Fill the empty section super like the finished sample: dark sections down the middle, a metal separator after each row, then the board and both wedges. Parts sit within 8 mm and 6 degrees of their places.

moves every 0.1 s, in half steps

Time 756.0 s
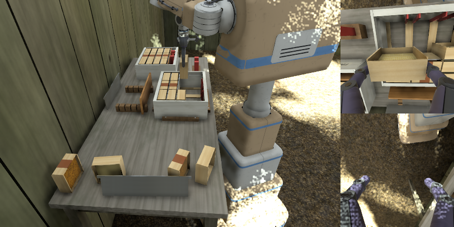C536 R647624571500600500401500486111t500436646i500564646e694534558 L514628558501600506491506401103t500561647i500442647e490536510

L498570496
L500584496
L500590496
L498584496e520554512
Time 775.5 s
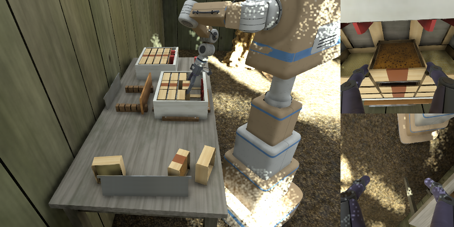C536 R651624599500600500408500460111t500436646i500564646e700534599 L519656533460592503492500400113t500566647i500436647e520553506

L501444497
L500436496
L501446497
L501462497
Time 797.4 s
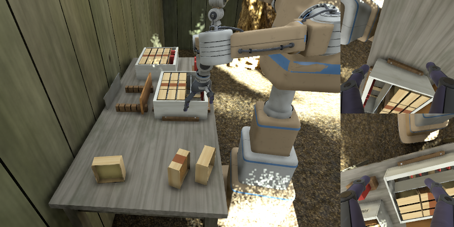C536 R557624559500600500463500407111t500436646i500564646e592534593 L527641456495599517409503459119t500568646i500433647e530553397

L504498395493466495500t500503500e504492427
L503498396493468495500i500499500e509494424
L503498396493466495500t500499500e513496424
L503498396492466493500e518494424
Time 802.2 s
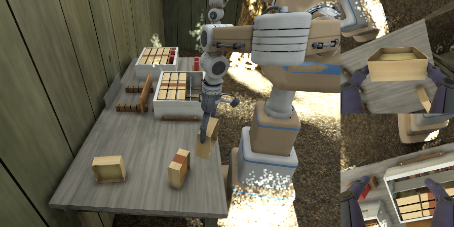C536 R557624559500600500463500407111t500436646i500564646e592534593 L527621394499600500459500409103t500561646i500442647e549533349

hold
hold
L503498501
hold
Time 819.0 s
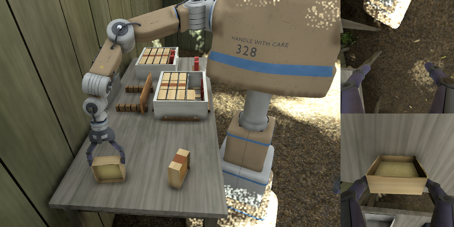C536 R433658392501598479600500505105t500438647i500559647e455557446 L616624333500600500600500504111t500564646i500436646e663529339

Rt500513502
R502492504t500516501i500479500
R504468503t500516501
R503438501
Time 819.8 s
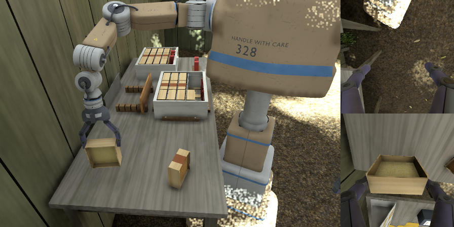C536 R432635392501598479600500505103t500440647i500559647e452543453 L616624333500600500600500504111t500564646i500436646e663529339

R503406501
R503432501
R503464501
R503486501
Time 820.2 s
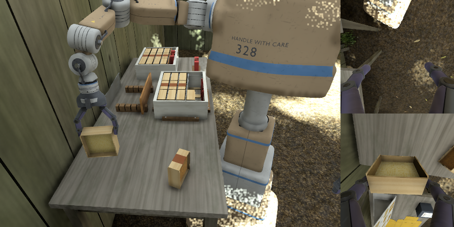C536 R432621392501598479600500505103t500440647i500559647e452536455 L616624333500600500600500504111t500564646i500436646e663529339

hold
hold
B499503500
B495512500
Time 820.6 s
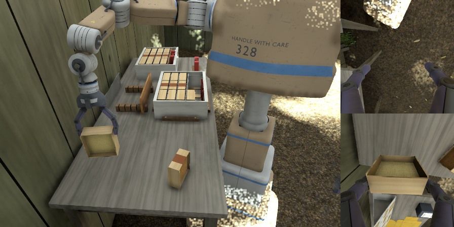C536 R433621391502598479600499505103t500440647i500559647e453536455 L616624333500600500600500504111t500564646i500436646e664529339

B492519500
B492519500
R508492502 B496511500
B498504496
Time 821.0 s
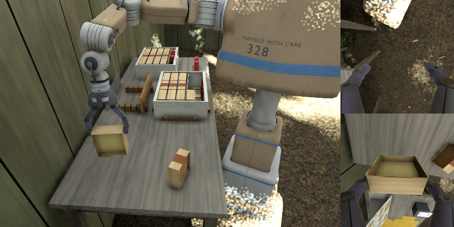C536 R442620391501598479600500505103t500440647i500559647e460536454 L625624332499600500600501504111t500564646i500436646e671529338

B498501489
B497501481
B495503474
B494504467
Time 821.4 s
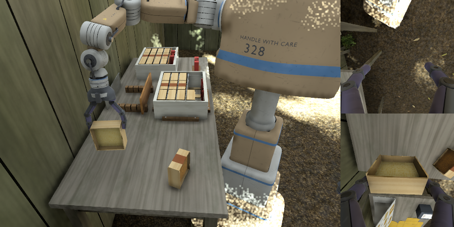C536 R438621402500598479600499499103t500440647i500559647e462536462 L617624332500600500600500498111t500564646i500436646e667529335

B493505459
B491505451
B490506446
B489507440
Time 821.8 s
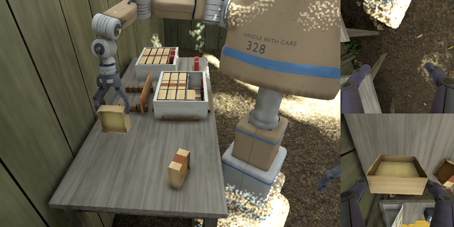C536 R438621424497598479599500486103t500440647i500559647e469536482 L607624331500600500599500485111t500564646i500436646e655529328

B488508434
B487509429
B487509426
B486509423
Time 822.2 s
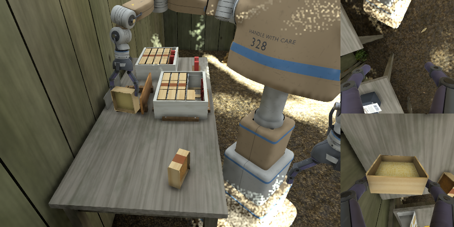C536 R443621460493598480594500466103t500440647i500559647e486536511 L589624334500600500594500465111t500564646i500436646e635529321

B485510420
B485510417
B485510416
B485510414
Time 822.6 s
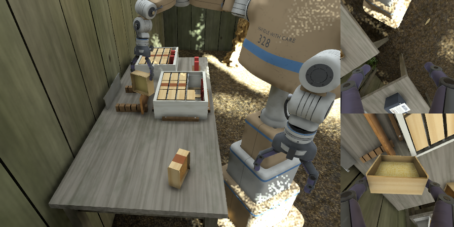C536 R461621505488598483581500442103t500440647i500559647e512536538 L567624344500600500580500441111t500564646i500436646e611529319

B485511416
B485511417
B485510418
B486509422
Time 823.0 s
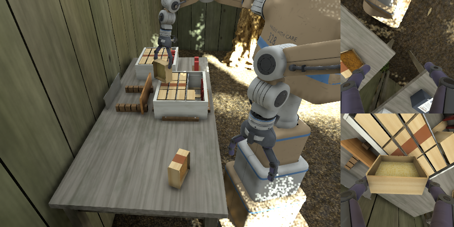C536 R487621539484598486564500423103t500440647i500559647e545536559 L550624357500600500563500423111t500564646i500436646e586529322

B487509424
B487509428
B488508433
B489507439
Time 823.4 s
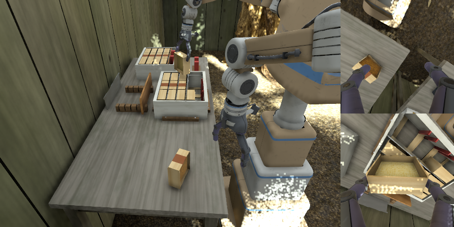C536 R512621560482598489549500413103t500440647i500559647e577536570 L540624369500600500548500412111t500564646i500436646e566529329

B490507443
B491506451
B492505457
B493504464
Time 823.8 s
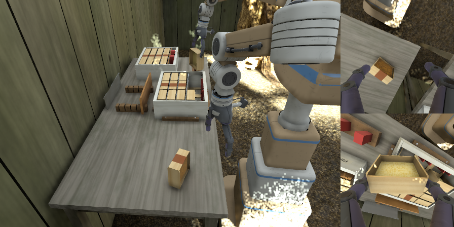C536 R537621575480598493533500406103t500440647i500559647e601536573 L532624382500600500532500405111t500564646i500436646e553529337

B495503471
B496502479
B497502486
hold
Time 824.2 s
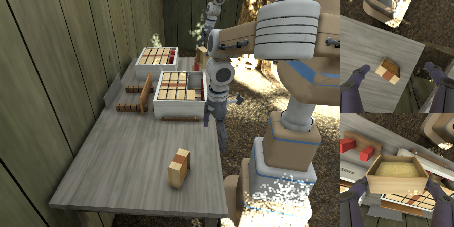C536 R546621579480598494528500404103t500440647i500559647e612536574 L531624387500600500527500404111t500564646i500436646e548529342

B504501499
B512501500
B521503500
B528504500
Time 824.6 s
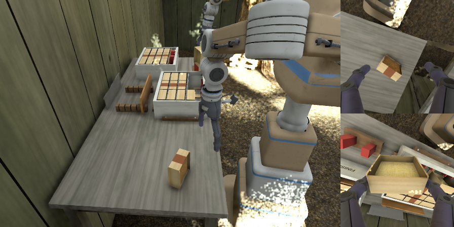C536 R540621579480598494528500404103t500440647i500559647e607536574 L525624387500600500527500404111t500564646i500436646e543529343

B533504500
B536504501
B536505501
B534505500
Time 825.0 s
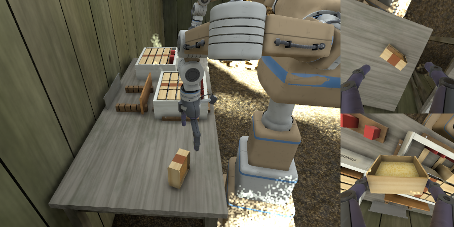C536 R524621581480598494528500404103t500440647i500559647e592536576 L509624389500600500527500404111t500564646i500436646e528529344

B530504500
B523503500
B514502500
hold
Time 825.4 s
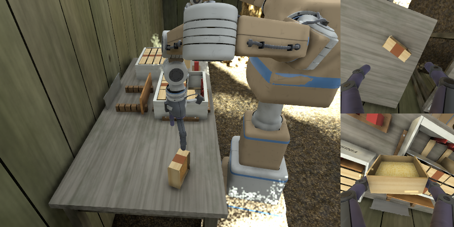C536 R516621582480598494528500404103t500440647i500559647e583536577 L500624390501600500527500404111t500564646i500436646e518529345

hold
hold
hold
hold
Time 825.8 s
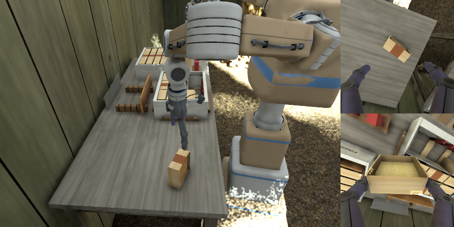C536 R516621582480598494528500404103t500440647i500559647e582536577 L501624390500600500527500404111t500564646i500436646e518529345

L499500498
hold
hold
hold
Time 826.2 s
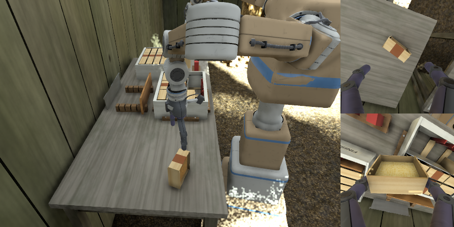C536 R516621582480598494528500404103t500440647i500559647e582536577 L501624390500600500527500404111t500564646i500436646e518529345

Ri500476501
R505496493500502500500
R516496475502508499500
R528496460503518501500
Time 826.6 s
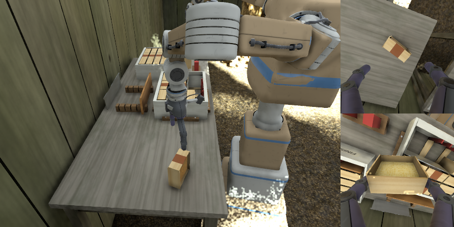C536 R518621579480598495524500403102t500440647i500559647e584536578 L501624390500600500527500404111t500564646i500436646e518529345

R540494439504526503500
R549494428505530502500
R552494424504530500500
R548494428504528500500
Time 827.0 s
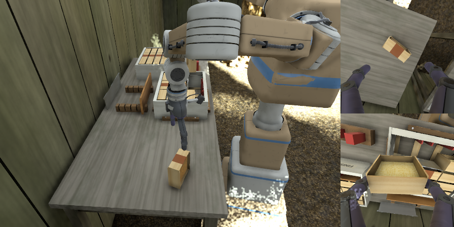C536 R528620564478598504502505400102t500440647i500559647e590537581 L501624390500600500527500404111t500564646i500436646e518529345

R538496440503524501500
R527498458502518499500
R515498478
hold
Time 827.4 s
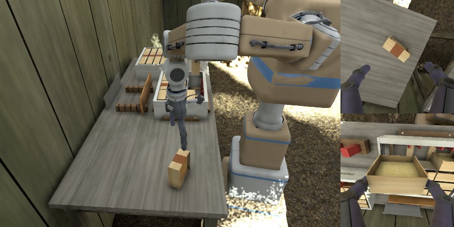C536 R533620557479597508492507401102t500440647i500559647e589536580 L501624390500600500527500404111t500564646i500436646e518529345

hold
hold
hold
R495510496
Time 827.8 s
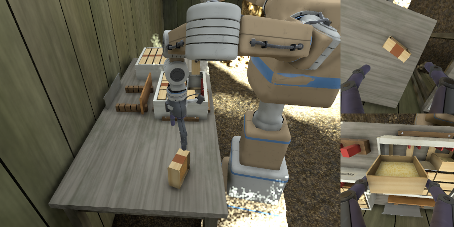C536 R532620557479598508492506401102t500440647i500559647e589536580 L501624390500600500527500404111t500564646i500436646e518529345

R488522495
R488526495
R490526494
R494536497e483510493
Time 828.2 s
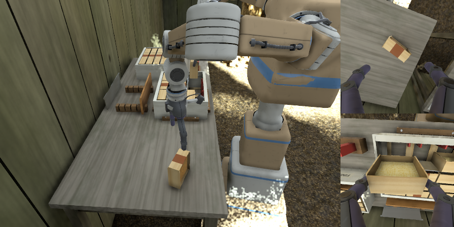C536 R529627556479598508492506401102t500440647i500559647e585539579 L501624390500600500527500404111t500564646i500436646e518529345

R499552498498500501500
R502570499
R504588498
R504592498
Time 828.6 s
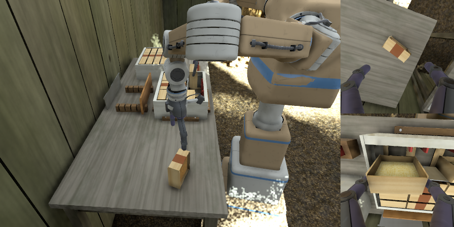C536 R529644556480598507492505400102t500440647i500559647e582546578 L501624390500600500527500404111t500564646i500436646e518529345

R502588499
R491564500
R482536501t500510501i500482501
R484512500t500503501i500494501
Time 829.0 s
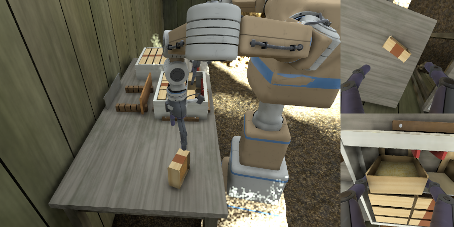C536 R527656557480598507492505400103t500439647i500559647e578554575 L501624390500600500527500404111t500564646i500436646e518529345

R495502498501500502500t500499500i500501500
R502496499t500497500i500503500
Ri500503500
hold
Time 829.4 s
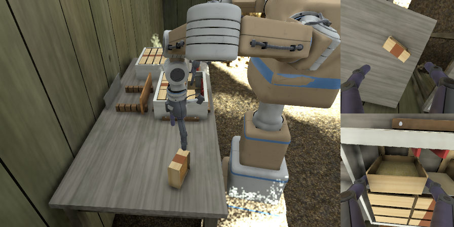C536 R526656557479598507492506400109t500436647i500562647e578554575 L501624390500600500527500404111t500564646i500436646e518529345

hold
hold
Ri500501500
R501492497509500500500
R502486495517500498500
